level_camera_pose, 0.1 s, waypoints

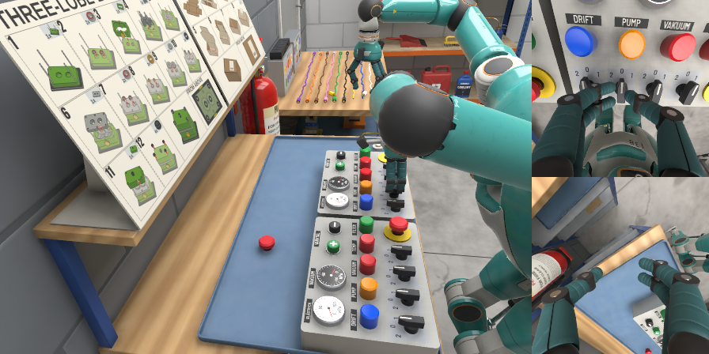R 288 442 1191, 0 100 1, 73 1 -69, 50, tips 0 -34 146, 12 33 147, -12 33 147. L 262 516 737, 7 100 1, 20 -3 98, 11, tips 0 14 144, 12 -15 146, -12 -14 145. Base. Camera 1435, -4 54 84, 100 8 0
R572611548500600501573501431050t500500500i500500500m500500500 L565629434507600501520497598011t500500500i500500500m500500500 B500500500

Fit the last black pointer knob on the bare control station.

R572611548500600501573501431051 L561626435507600501520497598016t500507500i500493500m500493500 B499500500
